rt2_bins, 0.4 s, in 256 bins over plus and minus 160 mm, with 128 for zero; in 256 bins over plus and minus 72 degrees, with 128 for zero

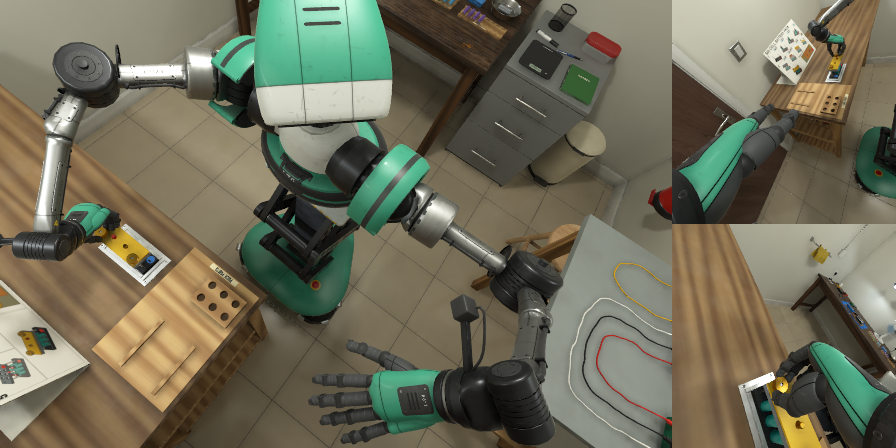R 488 -283 955, -1 0 -100, -73 -68 0, 19, tips 15 31 125, 22 64 126, 4 66 126, -12 57 122, -28 60 109. L 343 387 1222, -17 -9 -98, -79 61 8, 49, tips 69 -87 87, 34 -146 93, 6 -157 98, -23 -147 95, -49 -123 82. Base. Camera 439 268 1798, -39 -15 -91, -62 77 14

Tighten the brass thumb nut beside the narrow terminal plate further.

0 127 129 128 128 128 178 171 128 121 128 128 133 127 128 131 128 128 136 128 128 136 128 128 128 128 128 128 128 124 128 128 128 128 128 128 128 128 128 128 128 128 128 128 128 128 128 128
